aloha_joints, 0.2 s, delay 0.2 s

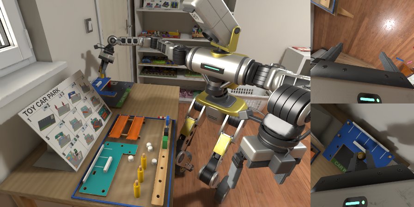R joints 86 114 -82 84 -75 67 -28, 292 -669 170, 50 -3 -86, -7 -100 -1, 20. L joints 109 46 -96 66 99 -102 69, 531 348 240, 0 0 -100, -75 66 0, 110. Torso joints 286. Base. Camera 901 355 613, -64 -57 -51, -67 74 2
[1.895, 0.809, -1.682, 1.147, 1.728, -1.773, 1.196, 1.00, 1.501, 1.984, -1.438, 1.461, -1.305, 1.173, -0.490, 0.19, 0.286, 0.000, 0.000, 0.000]

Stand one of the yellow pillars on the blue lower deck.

[1.893, 0.811, -1.682, 1.149, 1.727, -1.770, 1.197, 1.00, 1.517, 1.875, -1.464, 1.054, -1.259, 1.209, -0.691, 0.00, 0.287, 0.000, 0.000, 0.000]
